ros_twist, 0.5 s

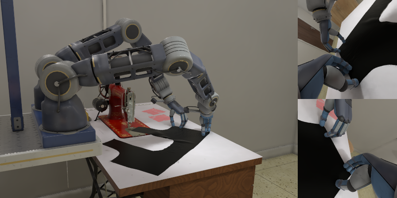R 829 -38 13, 2 2 -100, 64 77 3, 34, tips 11 16 105, 18 62 105, 4 63 105, -10 63 102. L 767 91 12, 0 0 -100, -57 82 0, 26, tips 13 -20 104, 17 -58 105, 3 -58 105, -11 -60 103. Camera 46 -1087 455, 42 88 -22, 90 -43 1

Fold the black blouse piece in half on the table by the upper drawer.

right_twist: {linear: {x: -0.002, y: 0.004, z: 0.000}, angular: {x: 0.00, y: 0.00, z: 0.00}}
right_gripper: {position: 0.027}
right_thumb: {thumb_x: 0.000, thumb_y: 0.000, thumb_z: 0.000}
right_index: {index_x: 0.002, index_y: -0.014, index_z: 0.002}
right_middle: {middle_x: -0.002, middle_y: -0.016, middle_z: 0.001}
right_ring: {ring_x: -0.002, ring_y: -0.018, ring_z: 0.002}
left_twist: {linear: {x: 0.002, y: -0.004, z: 0.000}, angular: {x: 0.00, y: 0.00, z: 0.00}}
left_gripper: {position: 0.026}
left_thumb: {thumb_x: 0.000, thumb_y: 0.000, thumb_z: 0.000}
left_index: {index_x: 0.000, index_y: -0.003, index_z: 0.001}
left_middle: {middle_x: 0.000, middle_y: 0.000, middle_z: 0.000}
left_ring: {ring_x: 0.000, ring_y: 0.000, ring_z: 0.000}
